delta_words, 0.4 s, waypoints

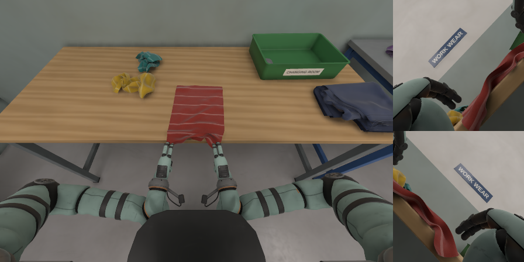R 73 531 241, -7 63 78, -6 -78 62, 64, tips 13 1 104, 18 78 105, 4 78 105. L -100 531 241, 6 63 78, -4 78 -62, 64, tips 12 -1 104, 18 -78 105, 3 -78 105. Base. Head 0 48. Camera 534, 0 84 55, 100 0 0

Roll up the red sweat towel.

R left 5 down 11 away 40 tipaway 23 cw 1 tipleft 2 open 1t500500500i500500500m499501500 L right 4 down 9 away 36 tipaway 23 tipright 1 close 1t500500500i500501500m500500500 E500500
